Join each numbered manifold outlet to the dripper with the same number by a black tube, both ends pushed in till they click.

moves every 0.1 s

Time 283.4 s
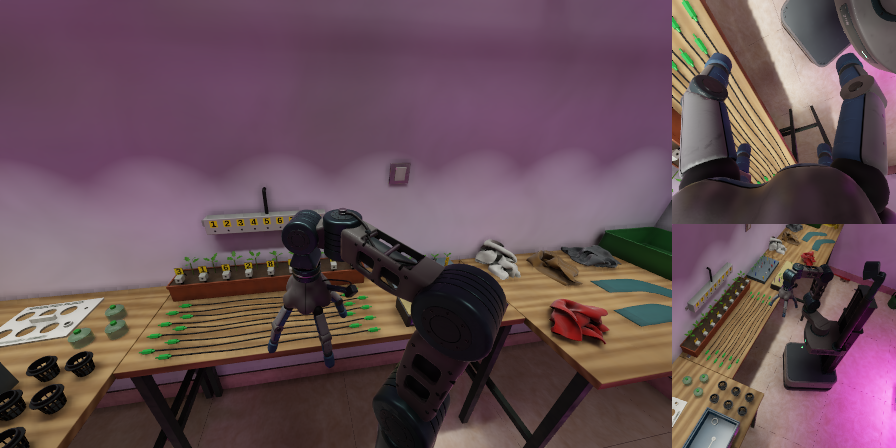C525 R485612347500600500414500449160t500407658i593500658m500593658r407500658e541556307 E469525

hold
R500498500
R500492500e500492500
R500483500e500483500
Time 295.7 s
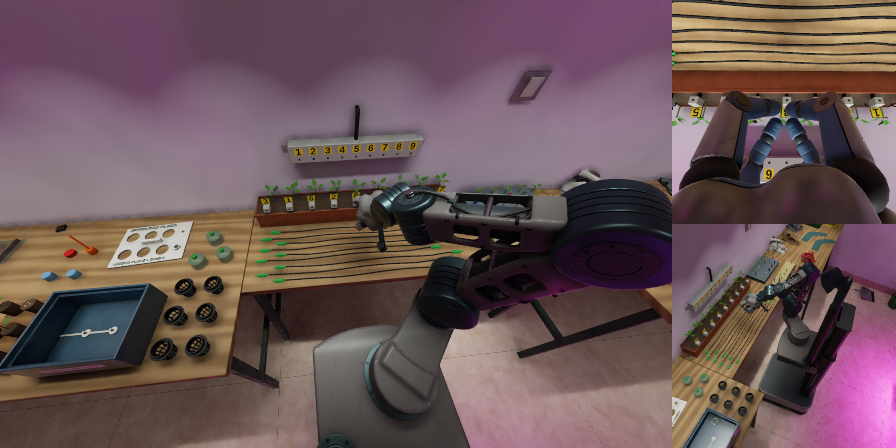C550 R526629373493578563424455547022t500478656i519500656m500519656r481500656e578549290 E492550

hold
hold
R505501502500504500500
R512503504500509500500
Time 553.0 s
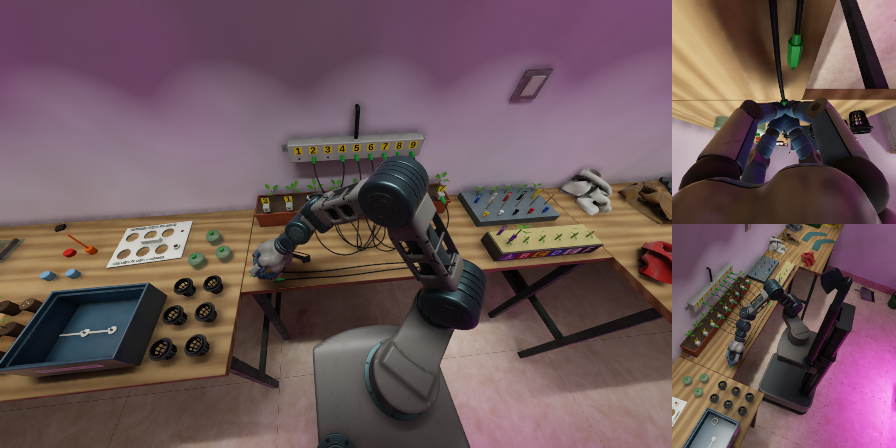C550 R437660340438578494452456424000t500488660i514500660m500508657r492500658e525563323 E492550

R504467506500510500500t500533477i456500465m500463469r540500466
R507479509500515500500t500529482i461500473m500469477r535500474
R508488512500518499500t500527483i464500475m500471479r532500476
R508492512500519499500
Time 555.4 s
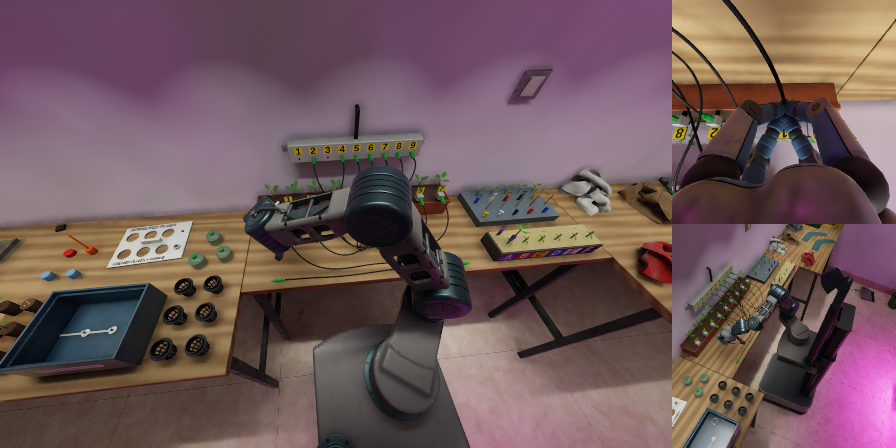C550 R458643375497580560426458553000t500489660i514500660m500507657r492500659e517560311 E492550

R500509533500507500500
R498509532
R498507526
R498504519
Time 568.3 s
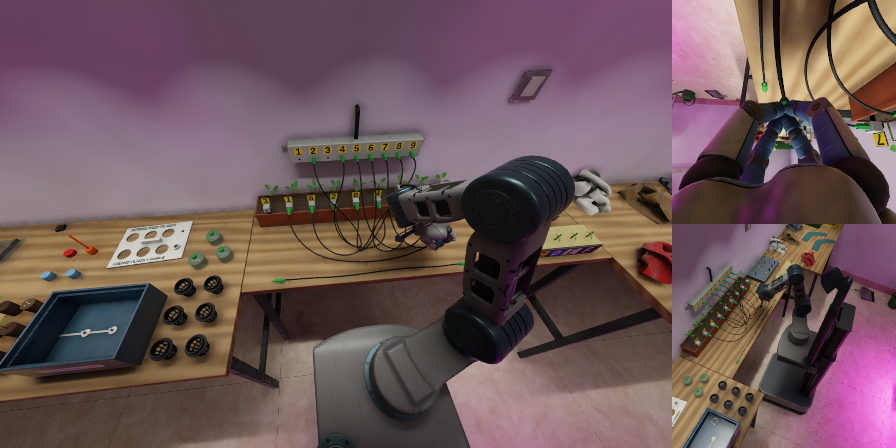C550 R586647362561578514537456582000t500488660i515500660m500507658r490500658e560551306 E492550

R452480509500484500500t500530481i460500472m500467475r535500474
R452480509500484500500t500531480i459500470m500466473r536500472
R452480509500485500500
R452480509500485500500
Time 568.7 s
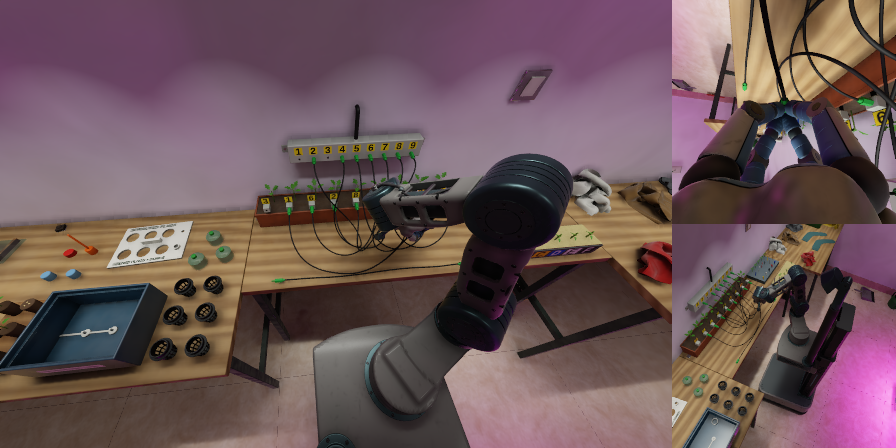C550 R565638366555578528517456588000t500489660i515500660m500507658r490500658e557549303 E492550

R452481509499485500500
R453481510499485500500
R453481510500485500500e487502502
R453481510500485500500t500529482i462500474m500469477r533500476
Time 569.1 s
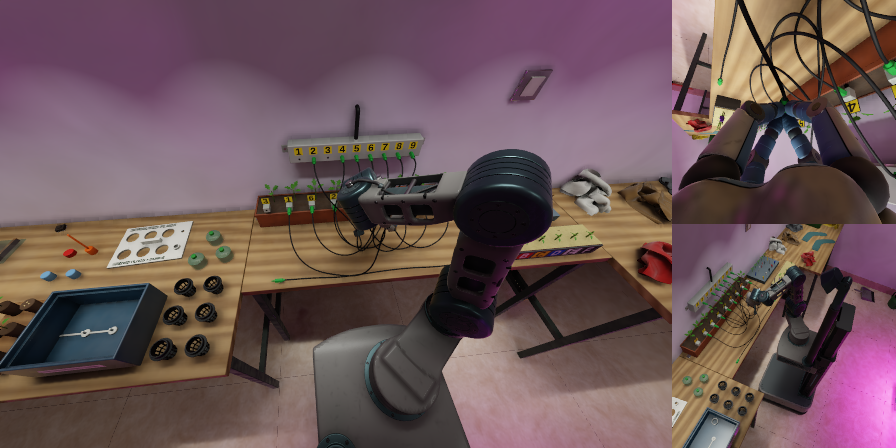C550 R544630370548579539497457590000t500489660i515500660m500507657r490500658e552548303 E492550

R454482509500484500500t500530481i460500472m500467475r535500474
R453482511500484501500t500529482i462500474m500469477r533500476
R453482511500485501500t500526484i465500477m500472480r531500479
R453482510500485500500t500521488i473500484m500480487r523500486
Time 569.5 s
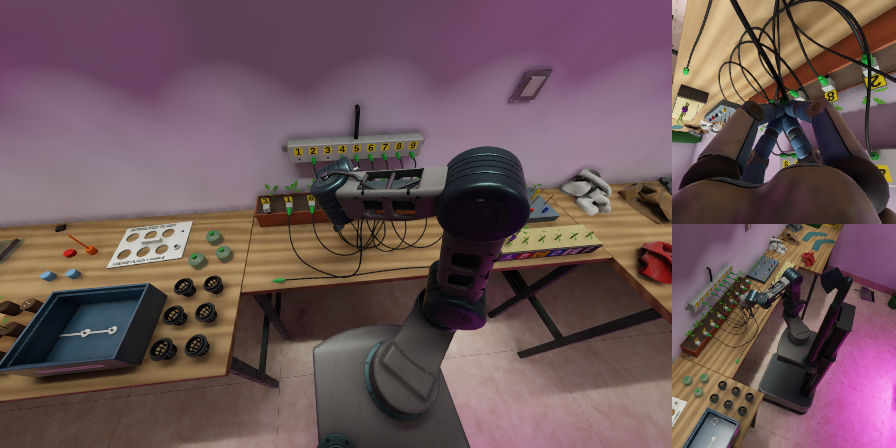C550 R524622375537579549477457587000t500489660i515500660m500507658r490500658e546549306 E492550

R452482511500484500500
R453483512500484500500t500520489i475500486m500481488r521500487
R453484513500485500500
R452484513500485501500t500522487i471500483m500477485r525500484
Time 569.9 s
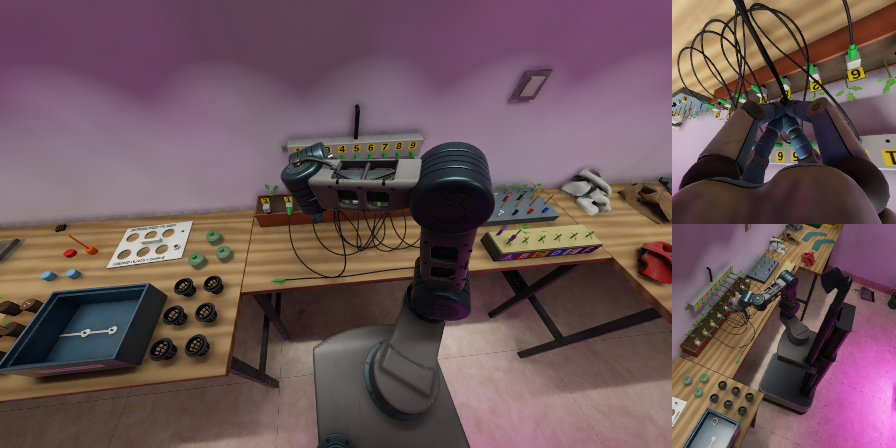C550 R503615380525580555457458580000t500488660i515500660m500507658r490500659e537549310 E492550

R452484513500484501500t500523487i469500482m500476484r527500483
R454485514500484500500t500525485i466500479m500473481r530500480
R453485516500485500500t500528483i463500475m500470478r533500477
R455486519500486501500t500530481i460500472m500467475r535500474
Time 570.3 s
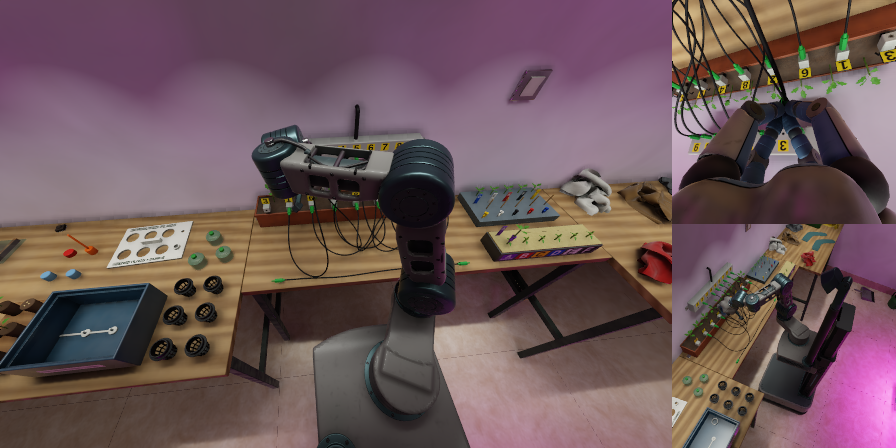C550 R482608386512580558440459569000t500489660i515500660m500507658r490500659e527550314 E492550

R465491528501489501500t500531480i459500470m500466473r537500472
R477495537501493501500
R488499539
R495502535e486511518
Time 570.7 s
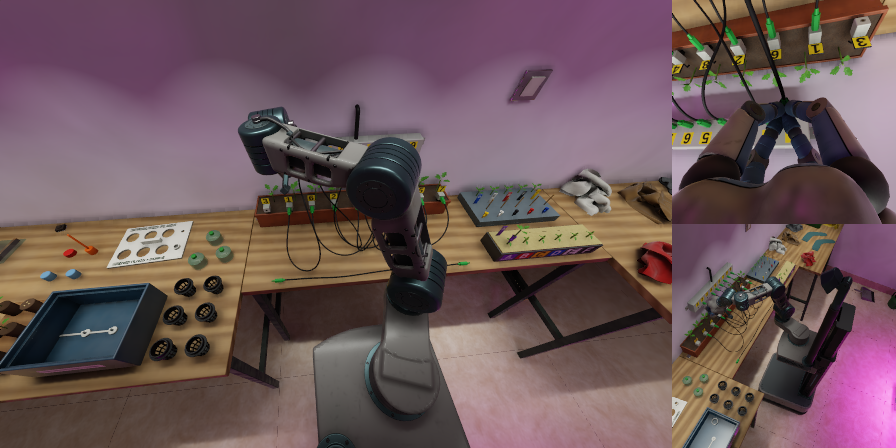C550 R471605400505580559434458562000t500489660i515500660m500506657r490500659e518553320 E492550

R498502527
R500502520
R499501511501499500500t500528481i462500473m500469476r534500475
Rt500523486i470500481m500477484r526500483
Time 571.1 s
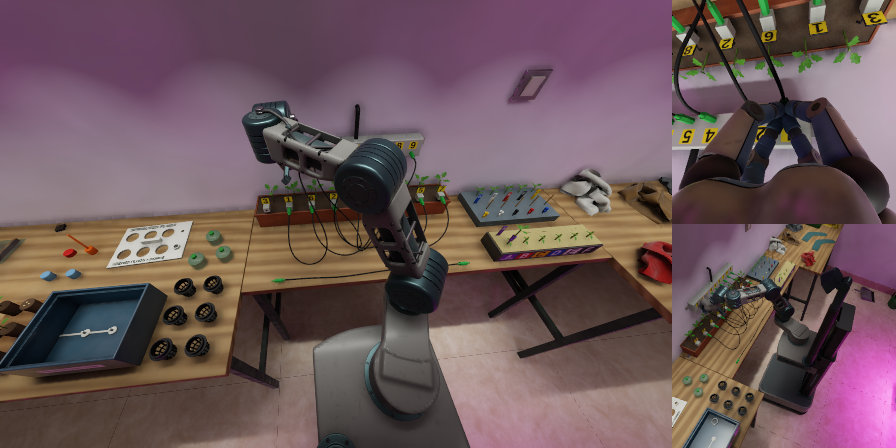C550 R470606409504580560433458561000t500489660i515500660m500506657r490500659e515556325 E492550

Rt500518490i476500487m500483490r519500489
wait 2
Rr520500488
hold
R500500499t500519489i475500486m500481488r521500487
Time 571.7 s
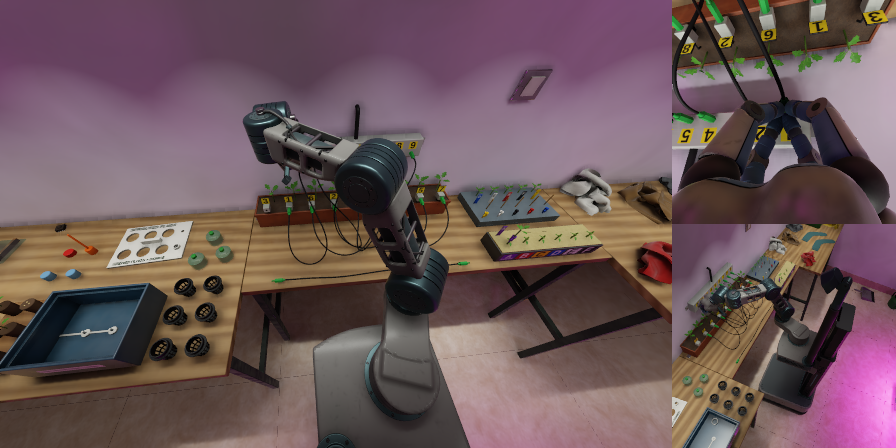C550 R470606409504580560433457561000t500488660i515500660m500507658r489500659e515556325 E492550

Rt500520489i474500485r522500487
Rm500480487r523500486
Rt500521488i473500484m500479486
Ri472500484r524500485
R500500501499500500500t500522487i471500482m500478485r525500484
R500499504m500477485r526500484
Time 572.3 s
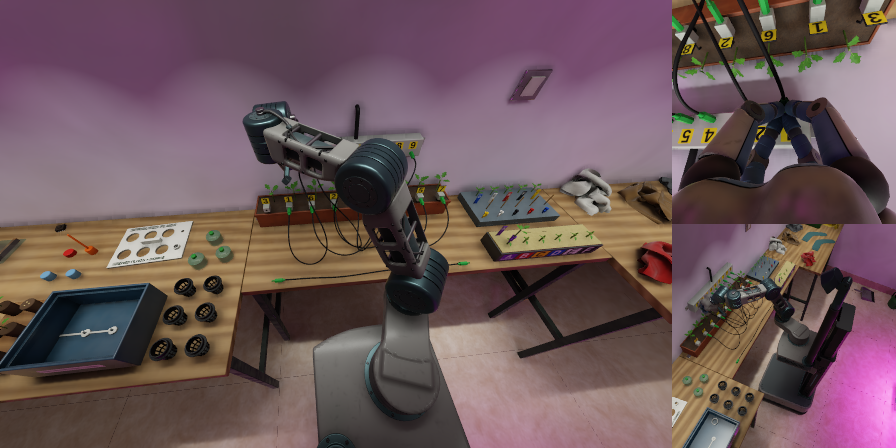C550 R470606409504580560433458561000t500488660i515500660m500507658r489500659e515556325 E492550

R500499505499499500500t500523487i470500482
R500499506
R500499506
R499500505
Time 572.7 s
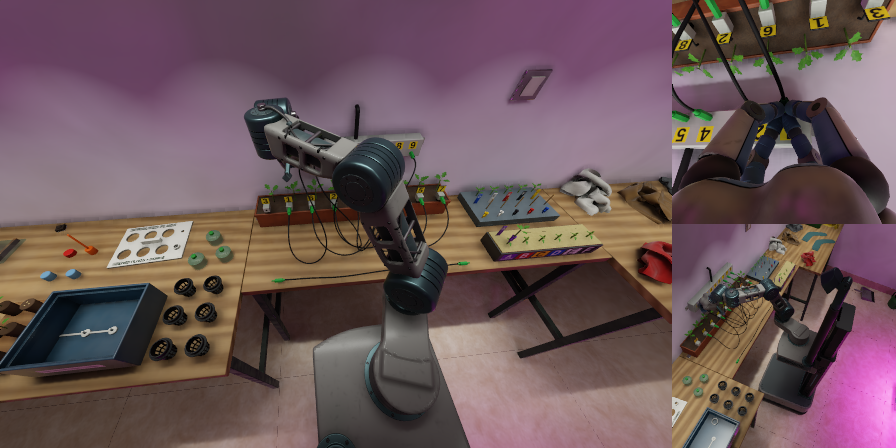C550 R470606412503581559433458561000t500488660i515500660m500507658r489500659e514557327 E492550

R500500505
R500499506
R499499506
R500500507
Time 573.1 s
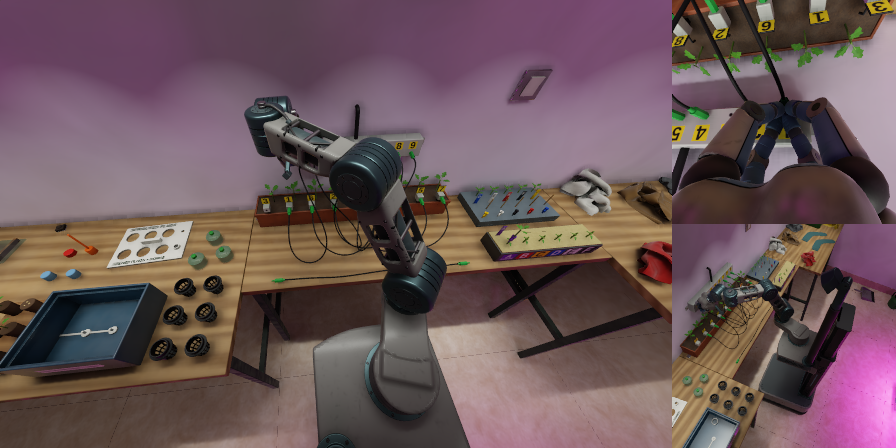C550 R469606414503581559433458561000t500488661i515500660m500507658r489500659e513557328 E492550

R500501508t500525485i467500479m500474482r529500481
R500501509t500527483i464500476m500471479r532500477
R500500501500500500500t500530480i460500471m500467474r536500472
Rt500531480i459500470m500466473r537500472
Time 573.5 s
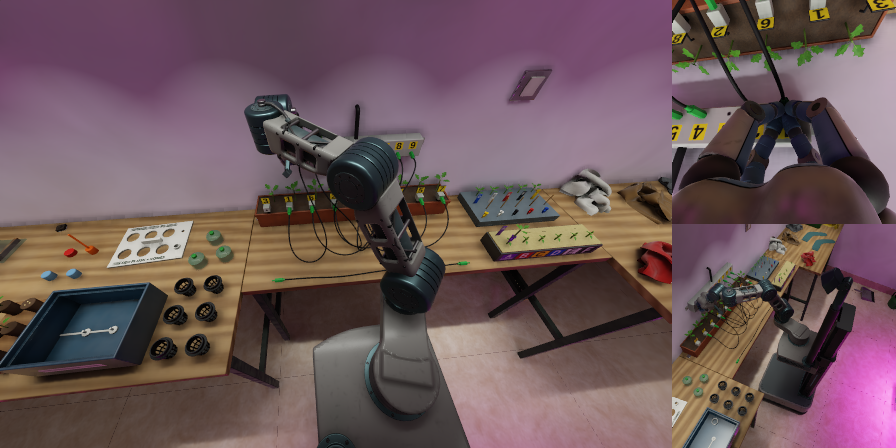C550 R469606415504581558432459561000t500489660i515500660m500506657r490500659e512558329 E492550

R500501500
hold
hold
hold
hold
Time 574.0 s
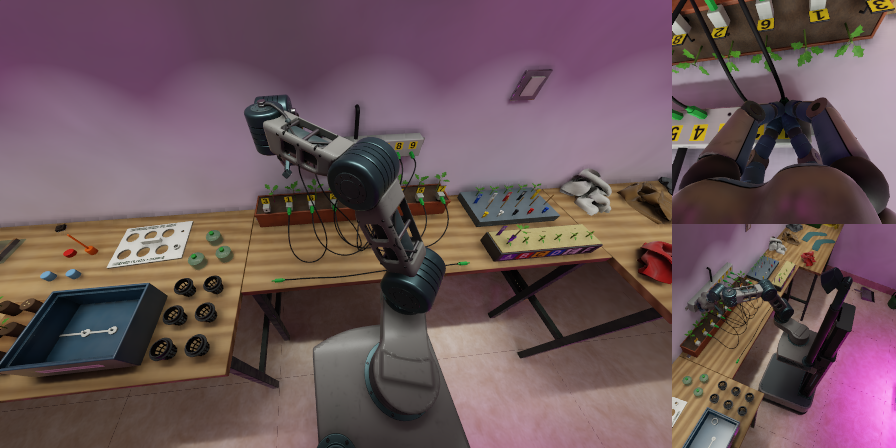C550 R469606414503581558432459561000t500489660i515500660m500506657r490500659e512557328 E492550

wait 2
R500500502501500500500t500537473i451500459m500459463r544500461
R500500503503500501500t500545461i443500440m500451444r553500442
R500500505504500501500t500545460i443500438m500450442r553500440
R500500507504500501500
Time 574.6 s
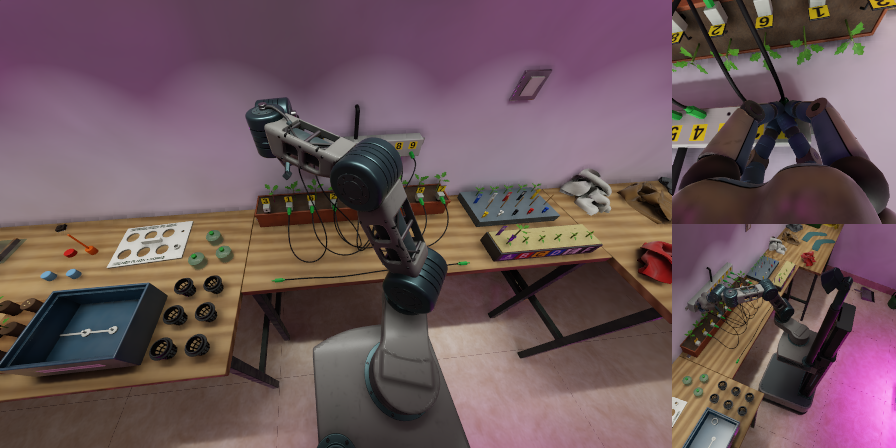C550 R469606415503579561433457560000t500488660i514500660m500499653r489500659e513557328 E492550

R500500508504500500500t500546460m500458449r554500439
R501500510504501500500
R501500511504501501500
R501500513
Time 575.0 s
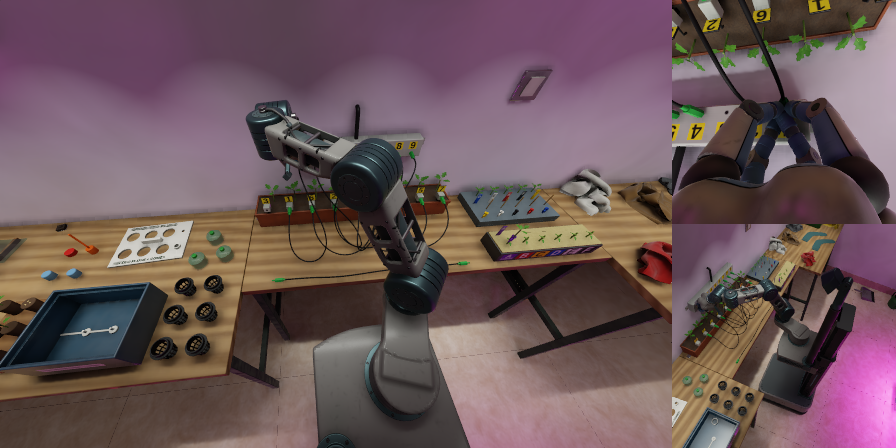C549 R469606416503577563433455559000t500488660i514500660m500498653r489500659e513558328 E492550

R500500512
R500500515
R500500516
R500502503500500500500
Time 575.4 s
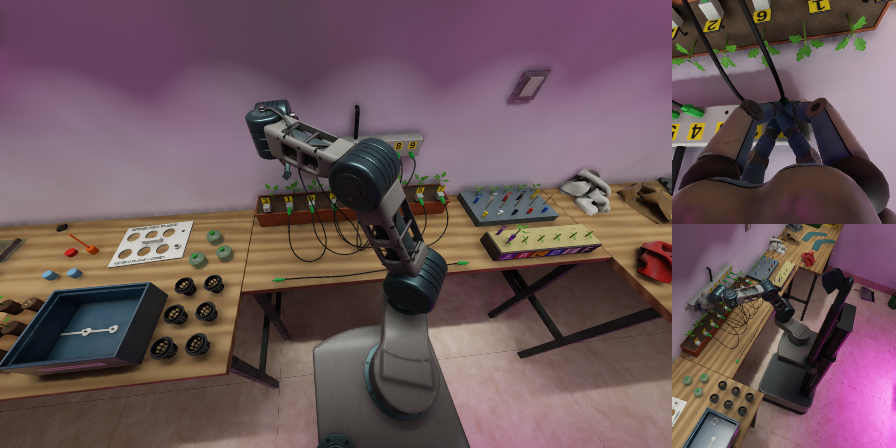C549 R469606417503578563433455559000t500488660i514500660m500498653r489500659e512558329 E492550

R501501503502500500500
hold
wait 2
R501501504
Rt500544463m500459451
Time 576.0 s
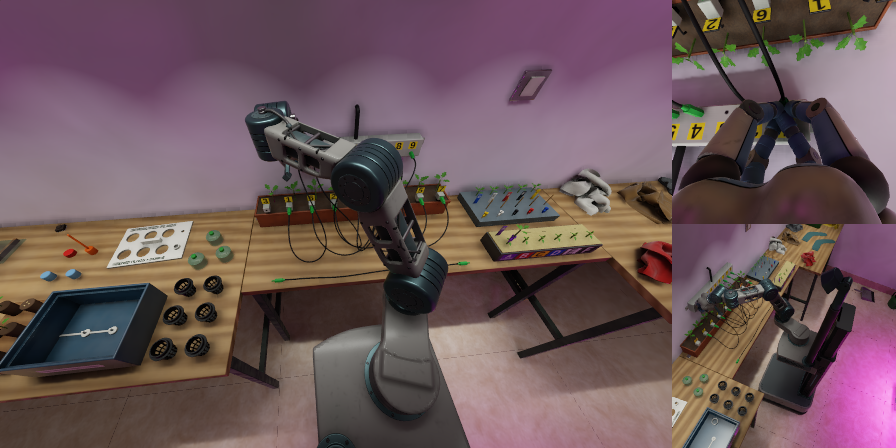C550 R469606415503577564433455558000t500488660i514500660m500498653r489500659e513557327 E492550

R502500503t500539469i450500452m500467464r547500453
R502500501501500500500t500516487i475500481m500492490r522500482
Rt500493496i503500496m500520503r494500497
R502500500t500489498i510500498m500525505r488500499
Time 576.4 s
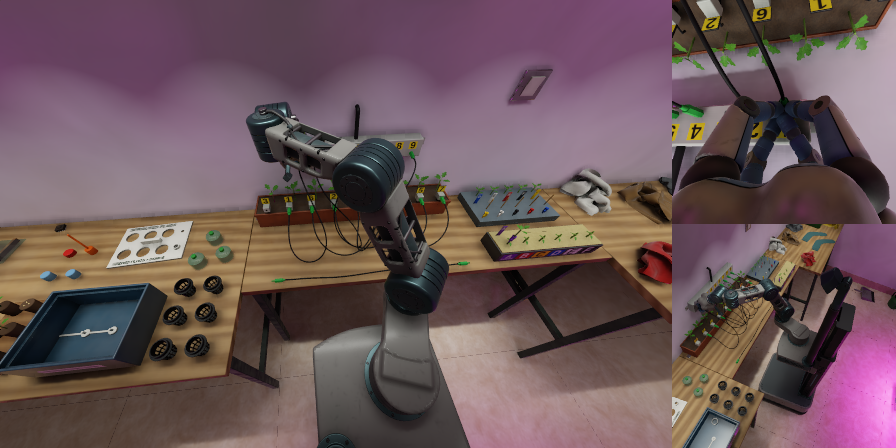C550 R469606415503577564433454558000t500485657i516500657m500502650r487500656e514557327 E492550

R501499498t500488499i511500499m500524507
R501499498t500490501i511500500r490500502
R501493494t500497500i504500500m500511503r493500501
R501486488t500501500i500500501m500511503r494500501
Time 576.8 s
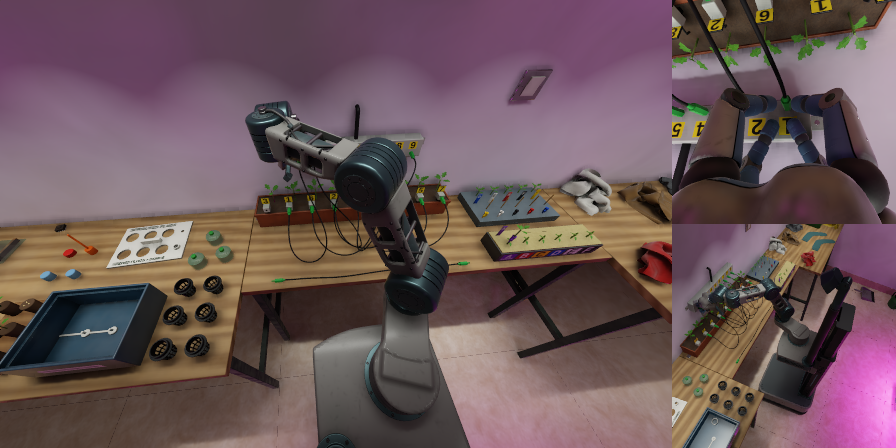C550 R470604413503577564433454558028t500474657i526500657m500521656r476500657e515556326 E492550

R501487476t500502500i498500500m500509503r498500500
R503493465i498500500m500502501r501500500
R505500456m500499500
R506504450m500497499
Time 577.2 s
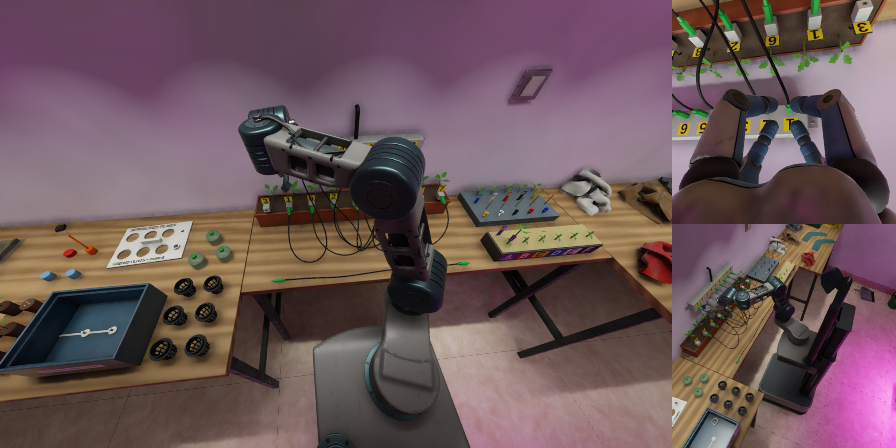C550 R471602397503576565433453558031t500476657i524500657m500526658r476500657e520552318 E492550

R504508447500498500500
R503511448500494500500
R500514458499489500500
R497516469499485499500
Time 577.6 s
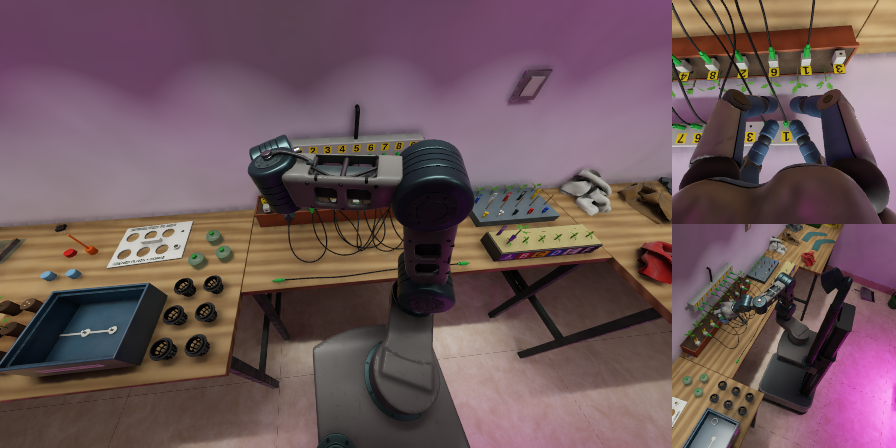C550 R471606378495576565427453549029t500476657i524500657m500524657r476500657e532549310 E492550

R494517478499482499500
R493517482499481499500
R494516484499481500500
R494515485499481500500
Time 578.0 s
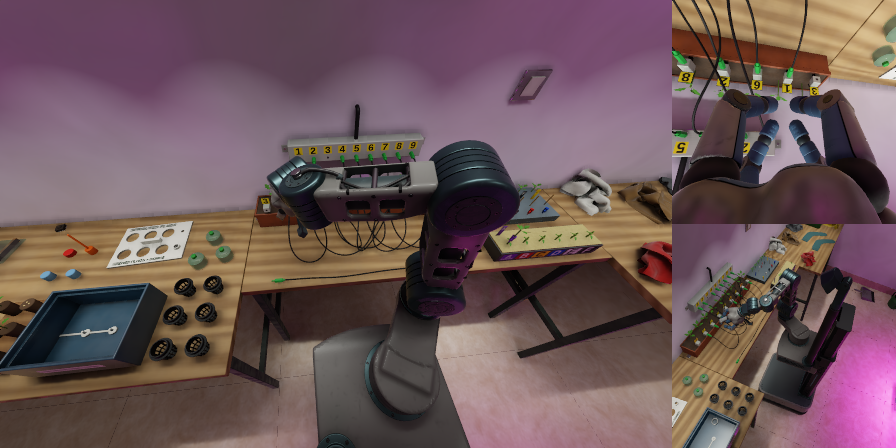C550 R468613370479576562415454527029t500476657i524500657m500524657r476500657e542547307 E492550

R494515485499480500500
R493515485499480500500
R493515485499481500500
R494515485499481500500
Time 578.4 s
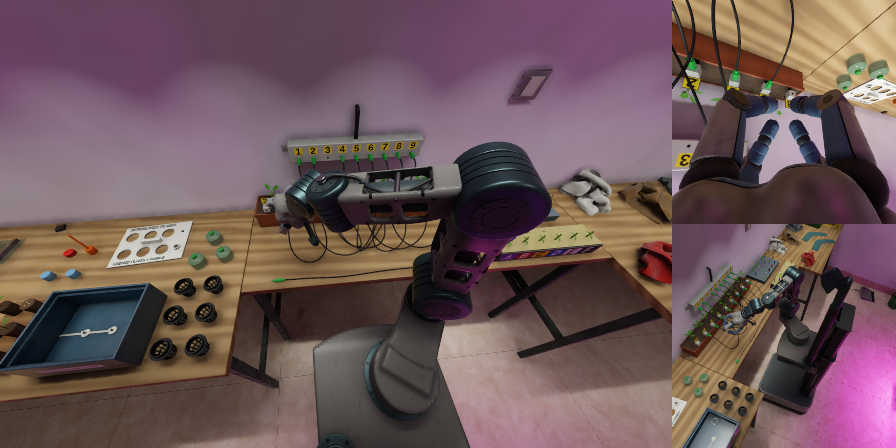C550 R465620364463576553411455502029t500476657i524500657m500524657r476500657e550547305 E492550

R494515485499481500500
R494515485499481500500
R493516485500481500500
R493516486500481500500
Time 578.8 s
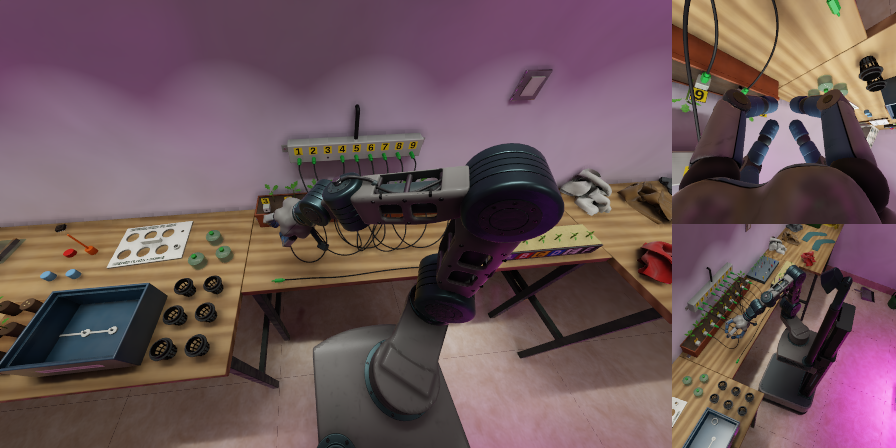C550 R461627357450576540414455478029t500476657i524500657m500524657r476500657e553546304 E492550

R493515485500481500500
R493515486500481500500
R493515486499481499500
R493515486499481499500
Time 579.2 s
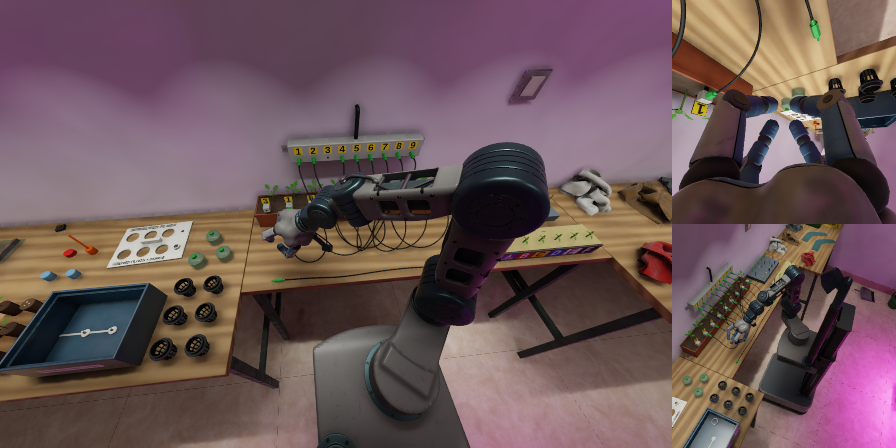C550 R458633350442577525423456454029t500476657i524500657m500524657r476500657e552547305 E492550

R493515486500481500500
R493515486500481500500
R493515486500481500500
R492515486500481500500
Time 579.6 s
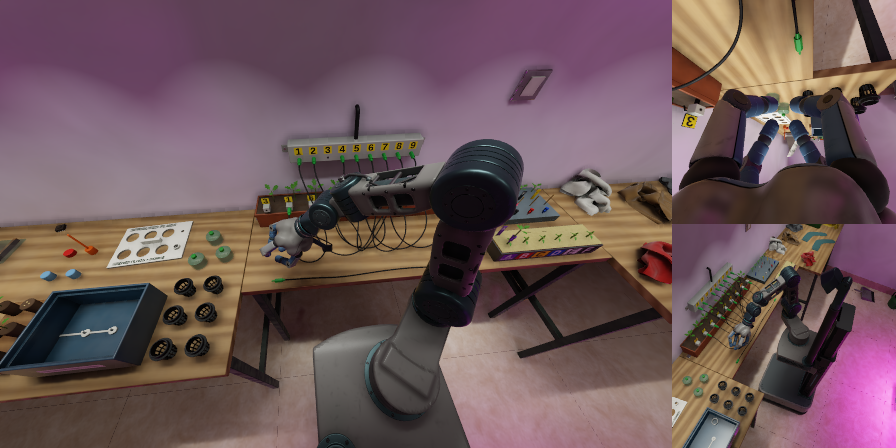C550 R455640344437577508438457434029t500476657i524500657m500524657r476500657e547548310 E492550

R493519486500482500500e485508516
R493525487499484500500e482511518
R496531492499489500500e480513519
R498535497500495500500e481512517
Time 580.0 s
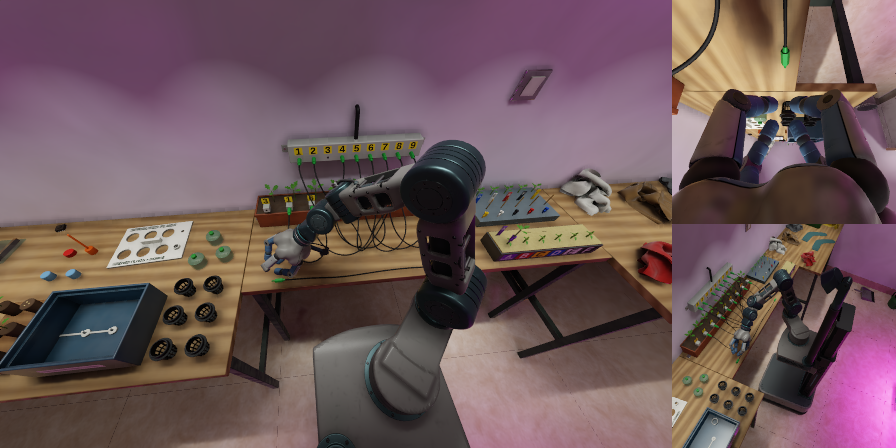C550 R452652339437578495453456424029t500476657i524500657m500524657r476500657e540552317 E492550

R500531499e484511513
R500523499
R500512500500500500500
hold
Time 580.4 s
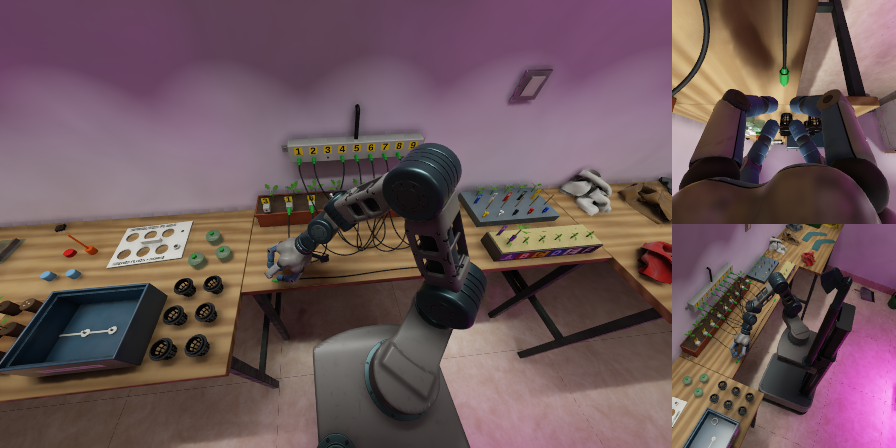C550 R452660339437578494453456423029t500476657i524500657m500524657r476500657e534556321 E492550

hold
R500500500
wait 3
R501511500
R501521500499500500500
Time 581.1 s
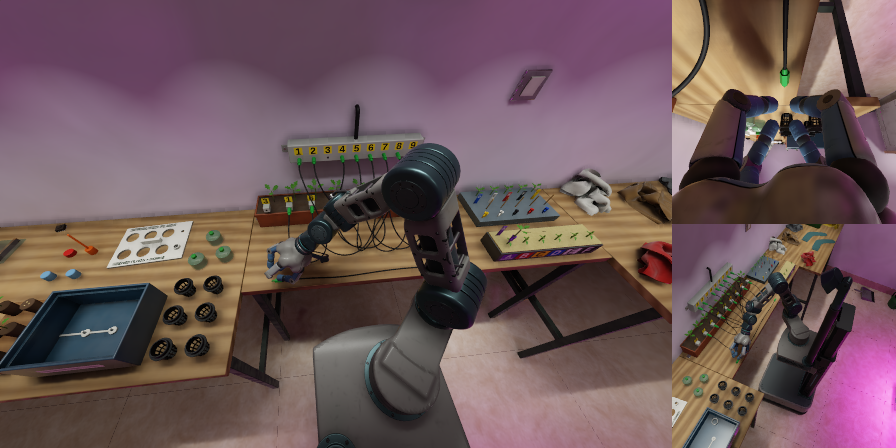C550 R452662339437578494453456423029t500476657i524500657m500524657r476500657e533557322 E492550

R500524500
R500520500499501500500
R501515500
R501510500
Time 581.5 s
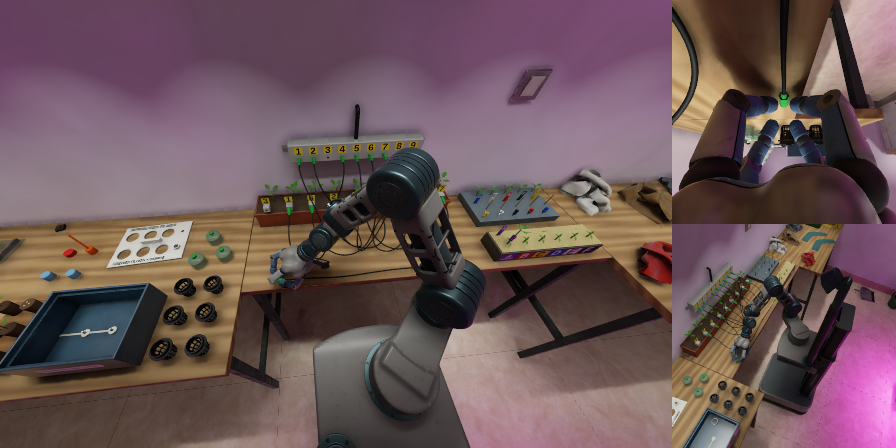C550 R452670339437578494453455424029t500476657i524500657m500524657r476500657e528561326 E492550

R500505500
hold
hold
hold
R500500500t500504500i495500500m500496500r505500500
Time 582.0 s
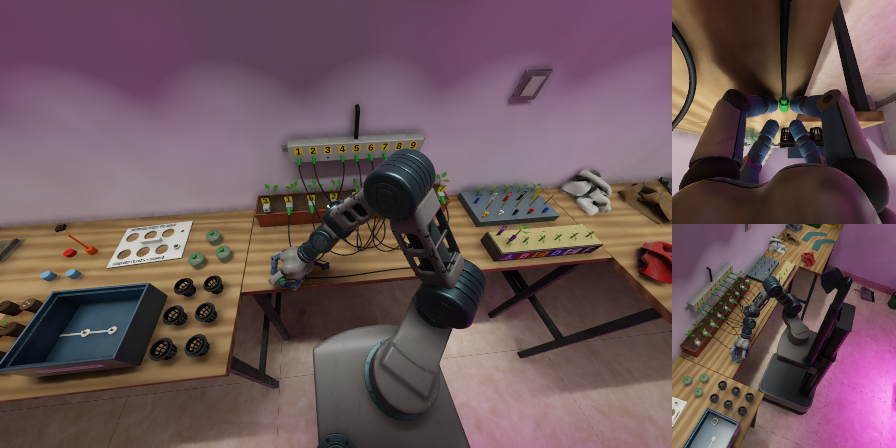C550 R452672339437578494452455424029t500476657i524500657m500524657r476500657e528562326 E492550

hold
Rt500504500m500496500r505500500
Rt500504500i495500500m500496500r505500500
Rt500504500i495500500m500496500r505500500
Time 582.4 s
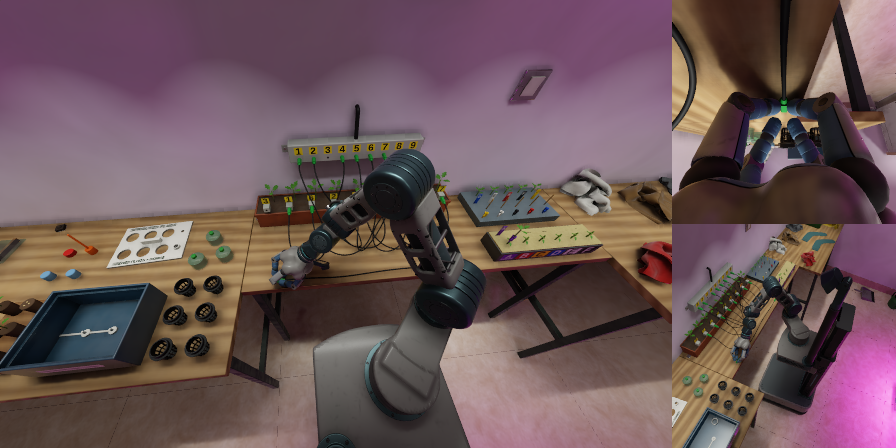C550 R452672339437578494452455424019t500481657i518500657m500519657r482500658e527562327 E492550

Rt500505500i495500500m500496500r505500500
Rt500505500i495500500m500496500r505500500
Rt500505500i494500500m500495500r505500500
Rt500506500i494500499r505500500
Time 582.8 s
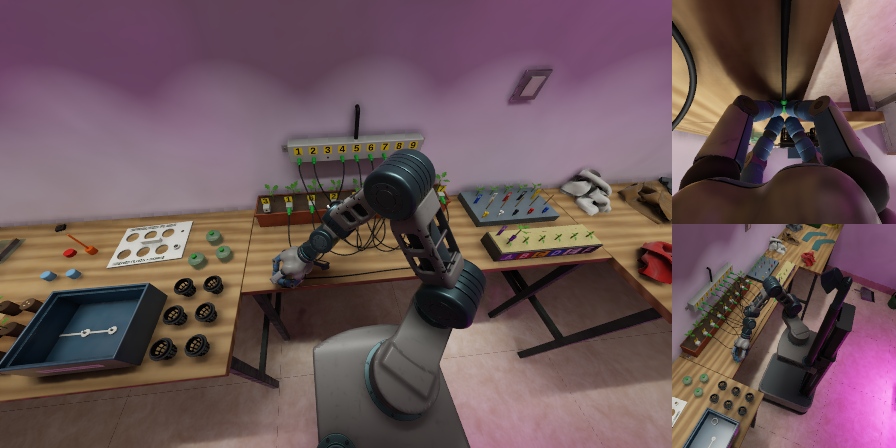C550 R452672339437578494452455424010t500485658i515500659m500514657r488500658e527562327 E492550

Rt500507499i493500499m500495500r505500500
Rt500508499i491500498m500495500r505500500
Rt500509498m500495500r505500499
Rt500504498i491500498m500494500r505500499
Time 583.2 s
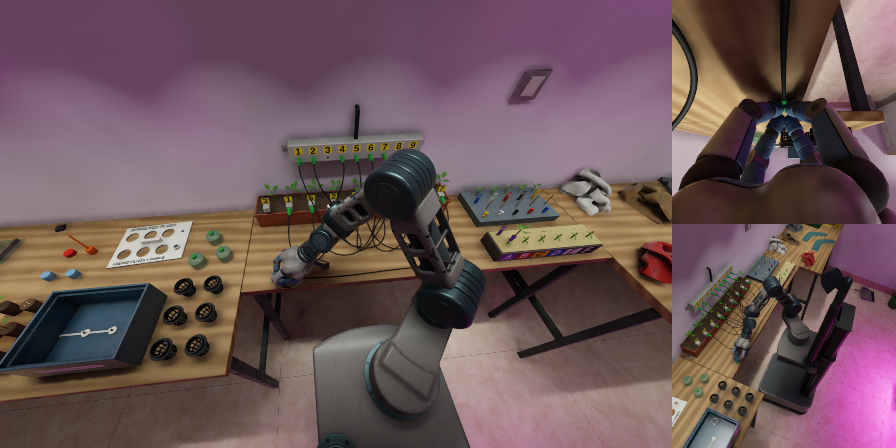C550 R452671339437578494452455424006t500486660i515500660m500512659r490500659e528561326 E492550

Rt500513493i483500491m500487493r514500492
Rt500528481i461500471m500465474r536500473
Rt500541467i446500446m500451449r550500448
Rt500544462i444500437m500449442r552500440
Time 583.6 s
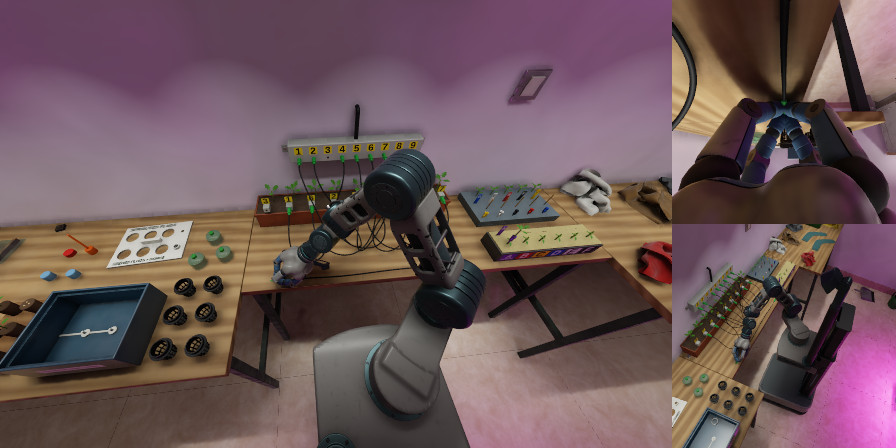C550 R452672339437578494452455424003t500487659i513500660m500509657r493500657e528562326 E492550

Rt500541467i447500446m500453451r548500450
Rt500536473i452500456m500458461r543500460
R500501500t500532478i457500465m500464469r537500468
Rt500527484i464500474m500470478r531500477
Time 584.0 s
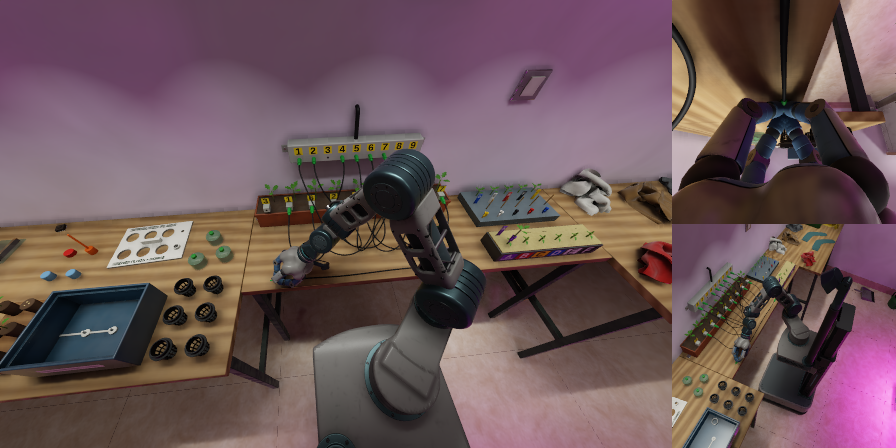C550 R452672339437577494452455424003t500487659i513500660m500509658r493500657e527562327 E492550

Rt500527482i463500472m500469476r532500475
Rt500531479i458500466m500464470r537500469
Rt500535475i453500459m500459463r542500462
Rt500538471i450500452m500455457r545500456
Rt500541467i447500445m500452450r548500449
Rt500544462i444500437m500450443r551500441
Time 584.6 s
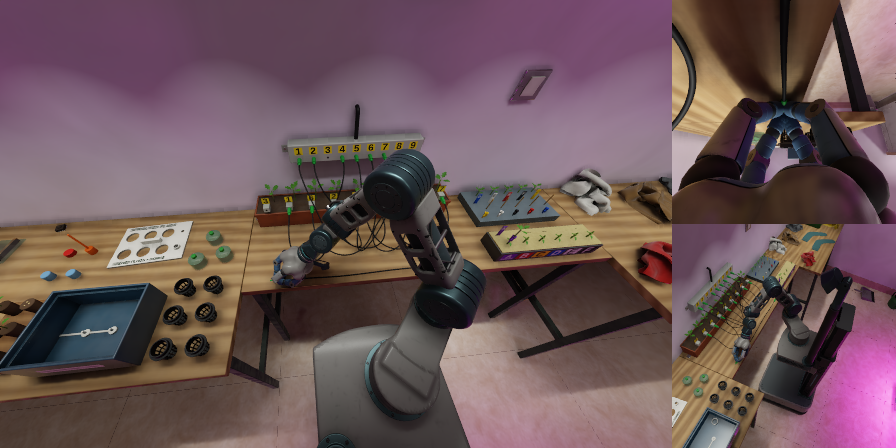C550 R452672339437577494452455424003t500487659i513500660m500509657r493500657e527562327 E492550

hold
Rr550500442
hold
hold
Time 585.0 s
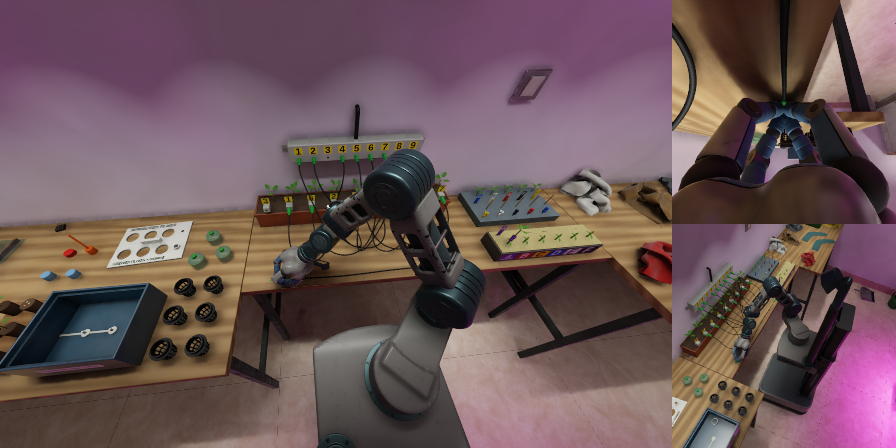C550 R452672339437578494452455424003t500487659i513500660m500509657r494500657e527562327 E492550

Rt500541467i447500445m500453450r547500449
R500497500t500544462i445500438m500450443r550500442
R500487500
R499474501t500542466i446500444m500452449r548500448
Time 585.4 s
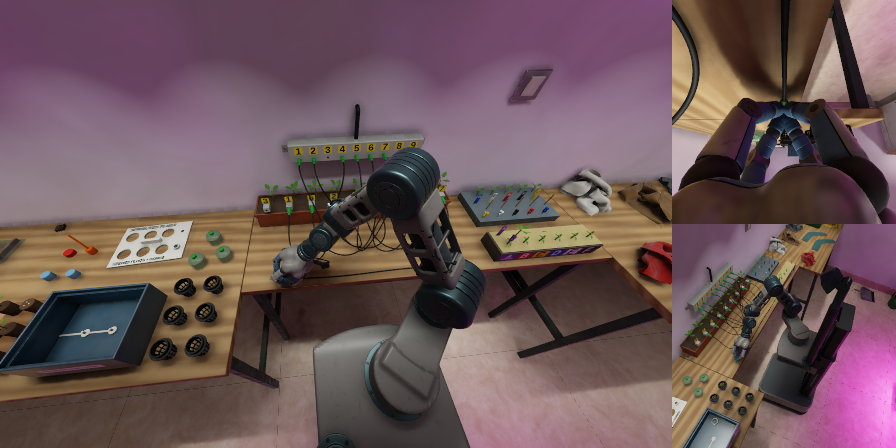C550 R452668339437578494452455424003t500487659i513500660m500509657r494500657e529560325 E492550

R499462501500502500500t500538471i451500453m500456458r544500457
R498459504500505499500t500533477i456500463m500462467r539500466
R496469507500511499500t500529481i460500470m500467474r534500473
R493481511500516500500t500532478i457500465m500463469r538500468
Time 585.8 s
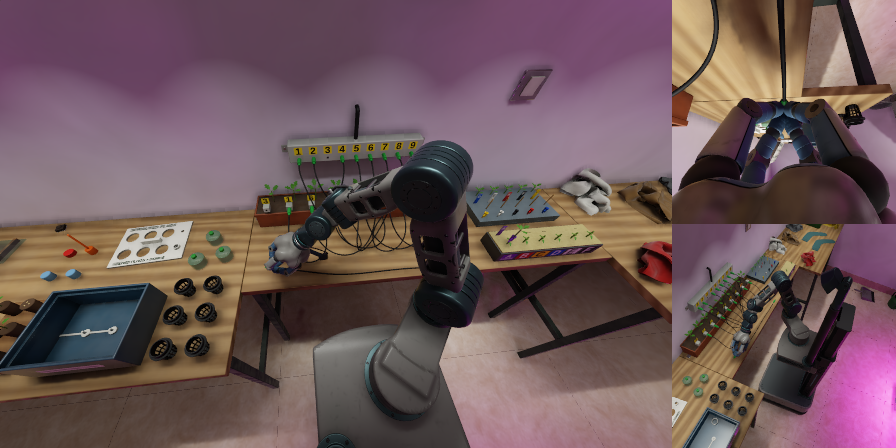C550 R451654341437578501443456430004t500487659i513500660m500509658r493500657e536553318 E492550

R492489512500519500500t500536474i453500458m500458462r542500461
R493492513500520499500t500534476i455500461m500460465r540500464
R493493512500519499500t500529481i461500470m500467474r533500473
R493494513500519500500t500526484i466500475m500471479r529500478
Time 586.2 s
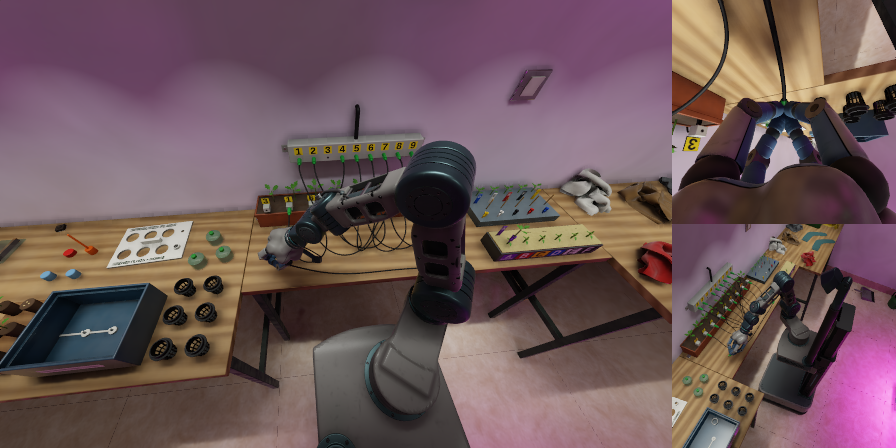C550 R448650347441578518426456449004t500487659i513500660m500510658r493500657e536551314 E492550

R493494512500519500500i465500475m500470478r530500478
R493493512500519499500m500471479r529500479
R493494512500519499500t500528482i462500471m500467475r533500474
R493495513501519499500t500532478i457500465m500462469r538500468
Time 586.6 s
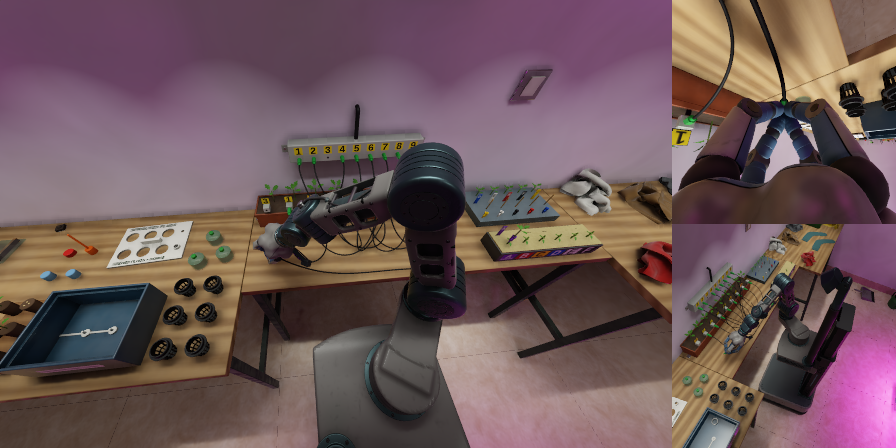C550 R445648353449579534415456472004t500487659i513500660m500510658r493500657e532551312 E492550

R493495513501519499500t500536474i452500458m500458462r542500461
R493495513500520499500t500539470i449500450m500454455r546500454e482506497
R492495512500520500500t500542465i446500442m500451447r549500446
R493495512500519500500t500544462i444500437m500450443r550500442
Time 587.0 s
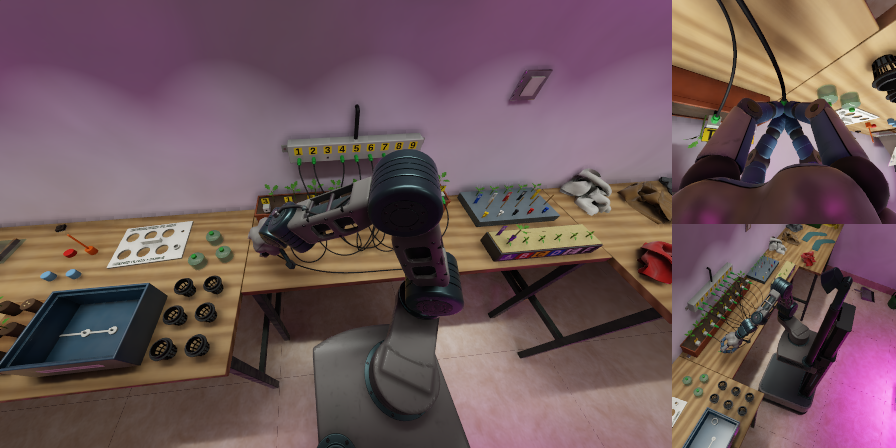C550 R443645359461579547410457498003t500487659i513500660m500509657r494500657e524553311 E492550

R492495513500519500500
R493496514500519499500
R493496513501519499500
R493497513500519499500
